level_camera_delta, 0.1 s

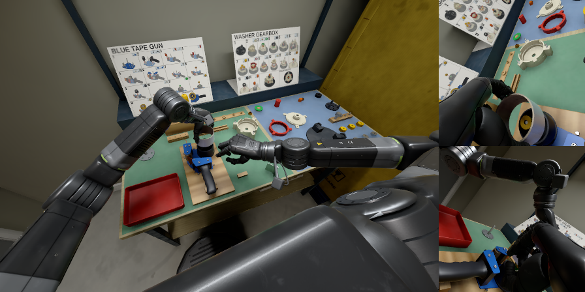R 18 434 296, -53 82 20, -77 -57 28, 6, tips 19 37 108, 17 70 129, 5 46 97, -10 40 66, -22 38 59. L -62 433 415, 0 100 0, -48 0 -88, 77, tips 15 -1 124, 24 -92 125, 6 -92 125, -9 -42 61, -21 -40 55. Base. Head -22 51. Camera 579, 0 78 63, 100 0 0

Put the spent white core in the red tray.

R500500500500500500586t496452516i505531497m501553529r500500500l501501500 L500500500500500500485t500495500i499502501m500502500r500500500l500500500 B500500500
